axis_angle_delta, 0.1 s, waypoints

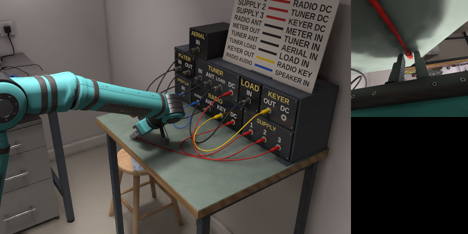R 746 124 17, -11 73 -68, -99 -15 0, 21. Camera 15 -841 688, 62 64 -45, 72 -70 -1

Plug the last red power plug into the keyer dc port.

position: 0.0 0.0 0.0; rotation: -0.28 -0.48 -0.83 0.1; gripper: 0.0
